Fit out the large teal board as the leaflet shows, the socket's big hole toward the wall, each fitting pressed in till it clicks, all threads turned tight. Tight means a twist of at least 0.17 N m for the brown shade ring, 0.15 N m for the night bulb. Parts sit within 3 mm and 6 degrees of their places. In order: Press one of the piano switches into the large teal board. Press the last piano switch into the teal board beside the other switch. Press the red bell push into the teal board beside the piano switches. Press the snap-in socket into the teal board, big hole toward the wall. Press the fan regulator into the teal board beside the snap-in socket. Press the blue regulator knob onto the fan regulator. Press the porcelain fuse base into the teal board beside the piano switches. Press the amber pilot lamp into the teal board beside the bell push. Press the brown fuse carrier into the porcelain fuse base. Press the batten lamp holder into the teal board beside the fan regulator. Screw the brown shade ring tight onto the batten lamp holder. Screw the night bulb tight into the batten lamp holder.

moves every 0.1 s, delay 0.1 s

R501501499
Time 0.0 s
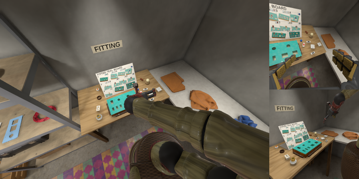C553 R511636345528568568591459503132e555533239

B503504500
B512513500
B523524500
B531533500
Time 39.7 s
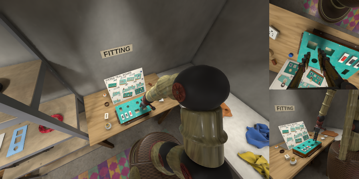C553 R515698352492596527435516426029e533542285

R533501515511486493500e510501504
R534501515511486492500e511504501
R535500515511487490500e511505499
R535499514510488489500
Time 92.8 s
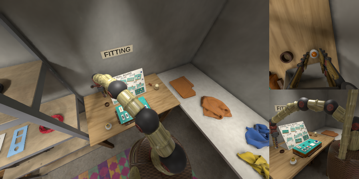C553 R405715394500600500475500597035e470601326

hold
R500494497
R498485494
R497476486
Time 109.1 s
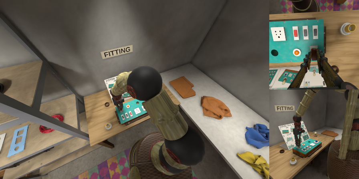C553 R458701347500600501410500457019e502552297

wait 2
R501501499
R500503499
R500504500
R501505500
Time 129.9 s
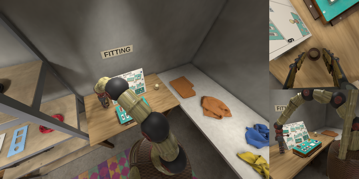C553 R417719366500600500492500400068e474581313

hold
R501500500500500500476
R501500499
hold
hold
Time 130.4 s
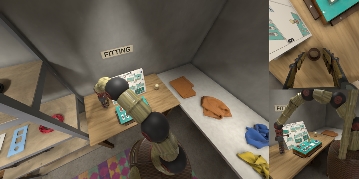C553 R416719366500600500492500400067e474581313

hold
hold
hold
hold
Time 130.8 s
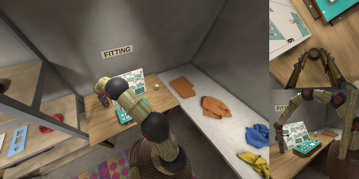C553 R416719366500600500492500400049e474581313

R501500499500500500493
R501492499
R502481499
R504468498500498501500
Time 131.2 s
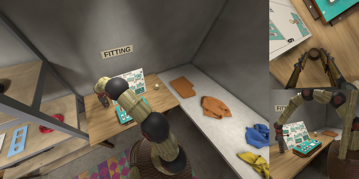C553 R417718366500600500492500400048e475581313

R506461495500496500500
R510454493500494500500
R515453491500493499500
R526464489500493500500
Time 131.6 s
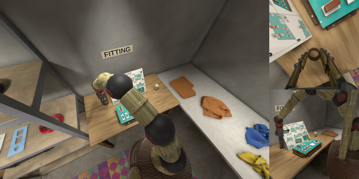C553 R419702364499600501498501400048e480569308

R540482487499492499500
R550496490499491499500
R553500497500491499500
R554500501500491500500
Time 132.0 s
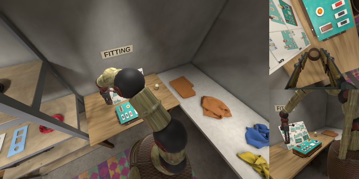C553 R434692361499600501510501400048e491558303

R554500503500491499500
R554500505500491499500
R554501505500491499500
R554500505500492499500
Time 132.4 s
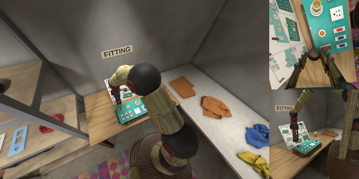C553 R457692362499600500523501403048e503552302

R553500505500492499500
R553501505500492499500
R554501505500493499500
R550501504500494499500
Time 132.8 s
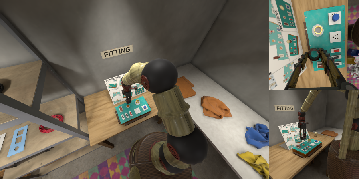C553 R480692365499600500535500406048e514549302

R545502503501495499500
R534506503501496499500
R522509502
R511508500
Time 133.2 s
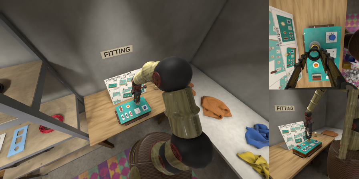C553 R498693367499600500543501409048e522547302

R504504500
hold
hold
R501500499
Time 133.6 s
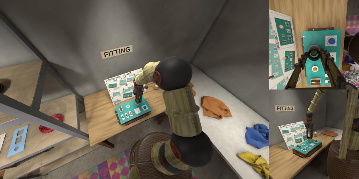C553 R501695367500600500543500410048e523548303

hold
R501501499
R501503499
R501505499
R501505500
R501505500
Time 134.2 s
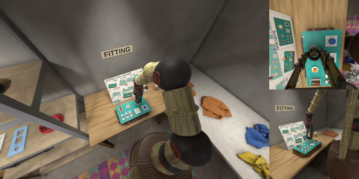C553 R501696367500600500543500410048e523548304

R501505499
R501506498
R501506499
R501505499
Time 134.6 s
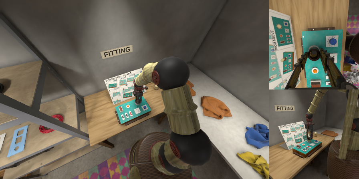C553 R501698367500600500543500410048e522550305

R501505499
R501506499
R501506499
R501505499
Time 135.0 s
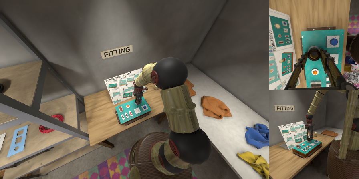C553 R501700367500600500543500410048e522551306

R501505499
R501505499
R501500499
hold
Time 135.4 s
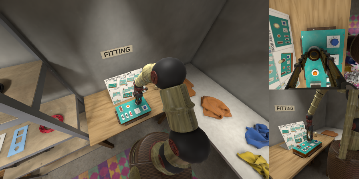C553 R501701368500600500543500410048e522551307

hold
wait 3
R501500499500521500500
R501501499500542500500
R501501499500550500500
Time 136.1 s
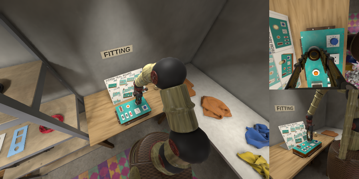C553 R501701367500600500532500405048e522551307

R501501499500551500500
R501501499500551500500
R501501499500551500500
R501501499500551500500
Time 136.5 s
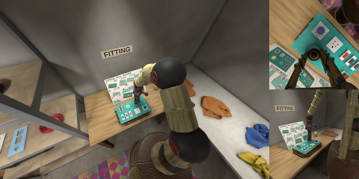C553 R501701367500600500458500409048e522551307

R501501500501551500500
R501501500501551500500
R501501500500551500500
R501501500500551500500
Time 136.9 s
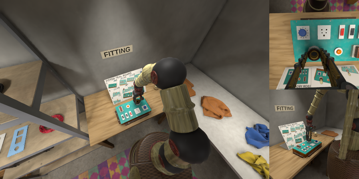C553 R501701367500600500407500464048e522551307

R501501500501551500500
R501501500501550500500
R501501500500550500500
R502501500500551500500
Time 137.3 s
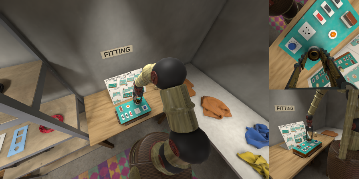C553 R501701367500600501407500538048e522551307

R502501500501551500500
R502501500500551500500
R502501500500551500500
R502501500500551499500
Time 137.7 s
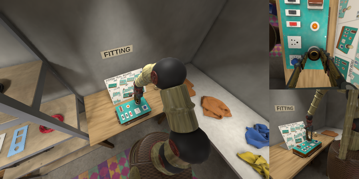C553 R501702367500600500459500591048e522551307

R502501499500551499500
R502501499500551500500
R502501499500551500500
R502501499500551500500
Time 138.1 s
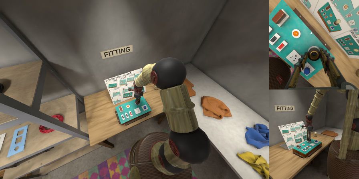C553 R501702367500600501534499594048e522551307

R502501499500547500500
R502501499500529500500
R502501499500511500500
hold
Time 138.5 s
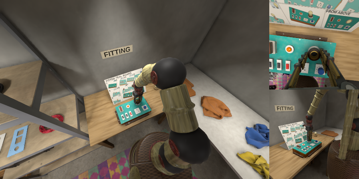C553 R501702367500600501583499556048e522551307

hold
R501500499
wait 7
R501500499500500500510
hold
hold
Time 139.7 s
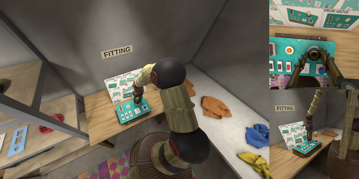C553 R501702367500600501584499554048e522551307

hold
hold
hold
hold
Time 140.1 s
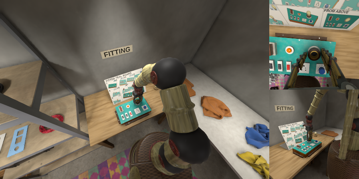C553 R501702367500600501584499554058e522551307

R501501499500486500500
R502502499500465500500
R502502499500452500500
R501501499500449500500
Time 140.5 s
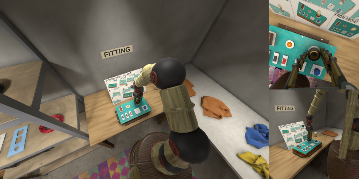C553 R501702367500600501561499579058e522552307

R501500499500449500500
R501500499500448500500
R501500499500448500500
R501500499500449500500
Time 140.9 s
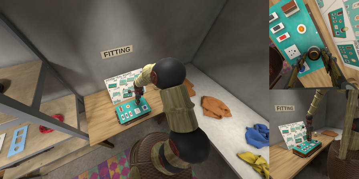C553 R501702367500600501488499599058e522552307

R501500499500449500500
R501501499500448500500
R501501499500448500500
R501500499500449500500
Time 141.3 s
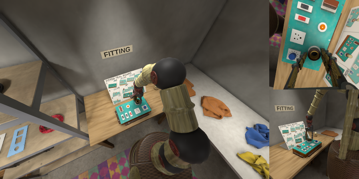C553 R501702367500600501422500563058e522552307

R501500500500449500500
R501500500500448500500
R501501499500448500500
R501501499500449500500
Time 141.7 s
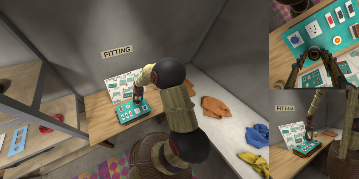C553 R501702367500600501400500491058e522552307

R501501499500449500500
R501500499500448500500
R501500499500448500500
R500500499500449500500
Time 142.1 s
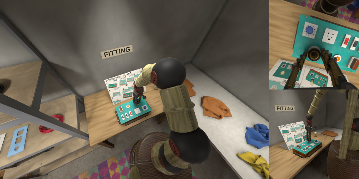C553 R501702367500600500435500424058e522552307

R500500499500449500500
R501500499500448500500
R501501499500448500500
R501501500500448501500
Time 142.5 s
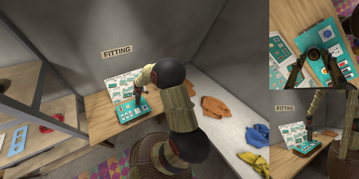C553 R501702367501600500507500400058e522552307

R501500499500449501500
R501500499500449500500
R501500499501448500500
R501501499501448500500
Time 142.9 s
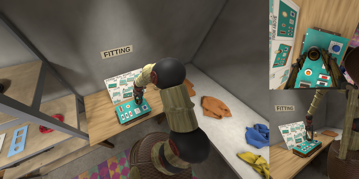C553 R501702367500600500575500434058e522552307

R501500499500449500500
R501501499500449500500
R501501500500462500500
R501500499500482500500
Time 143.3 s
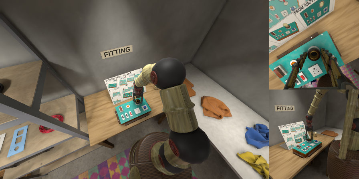C553 R501702367501600500600499502058e522552307

hold
hold
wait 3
R500501500
hold
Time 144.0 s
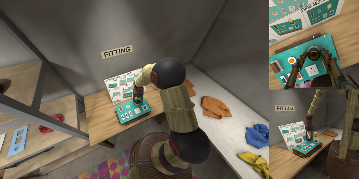C553 R501702367501600500599499511058e522552307

hold
hold
R501500499500500500486
hold
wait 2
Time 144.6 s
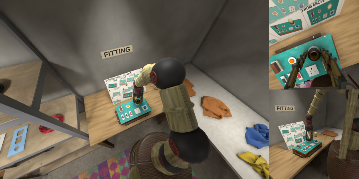C553 R501702367501600500599499511058e522552307

hold
hold
hold
R501501499500500500493
